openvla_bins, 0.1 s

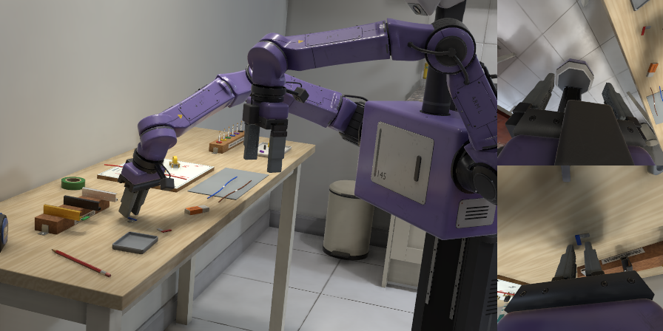R -277 102 1685, -36 83 43, -59 15 -80, 20. L 28 -11 1466, -8 97 24, -45 -25 86, 94. Camera 1353, 8 -97 -24

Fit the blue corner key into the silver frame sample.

128 128 129 119 132 117 54 128 128 128 128 128 128 255
